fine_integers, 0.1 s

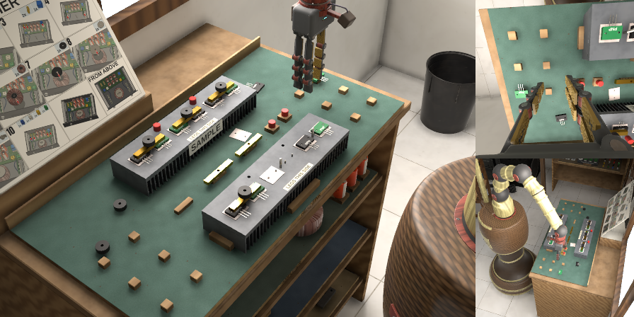R 145 -566 96, 0 3 -100, 82 58 1, 45. Base. Camera 616 502 890, -20 -72 -67, -96 28 -2
14501,-56557,9608,-14389,-27736,-373,4545,0,0,0

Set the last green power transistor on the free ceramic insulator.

11050,-60779,8326,-14379,-27852,-71,4545,0,-1,0
